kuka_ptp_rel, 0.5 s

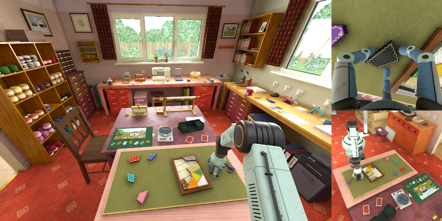R joints 18 53 85 2 38 -108, 538 -183 36, 0 0 -100, 4 100 0, 62, tips 0 -39 147, 34 19 147, -34 20 147. Torso joints 317. Base. Head -6 30. Camera 59 200 794, 86 -9 -50, -10 -99 0

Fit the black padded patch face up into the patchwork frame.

PTP_REL {A1 0.04, A2 0.56, A3 -0.49, A4 0.16, A5 0.13, A6 -0.15}
GRIP(62.7)
